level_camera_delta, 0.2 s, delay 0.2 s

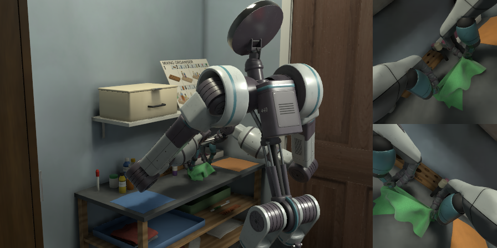R 121 652 2303, -4 100 5, -80 -7 59, 0, tips 22 50 151, 30 69 153, 6 70 153. L 21 652 2186, -5 100 4, 49 6 -87, 0, tips 22 -52 152, 30 -70 154, 6 -66 153. Base. Camera 718, 0 19 98, 100 0 0

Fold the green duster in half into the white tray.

R502457474503500504500t500506498i500495498m500498499 L501457474503500505500t500492497i500508497m500501499 B500500500
